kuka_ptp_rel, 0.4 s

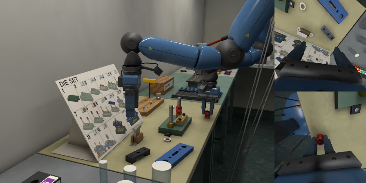R joints -30 -23 108 0 -85 137, 255 -113 35, 0 0 -100, 96 -29 0, 26. L joints 7 22 81 0 -103 -7, 565 271 162, 0 0 -100, 0 100 0, 94. Torso joints 807. Base. Camera 440 1158 450, 12 -96 -25, -99 -12 0

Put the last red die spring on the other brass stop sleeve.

R: PTP_REL {A1 -3.15, A2 6.49, A3 4.97, A4 0.00, A5 -11.39, A6 3.10}
R: GRIP(0.0)
L: PTP_REL {A1 0.04, A2 0.16, A3 -0.35, A4 0.02, A5 0.13, A6 -0.04}
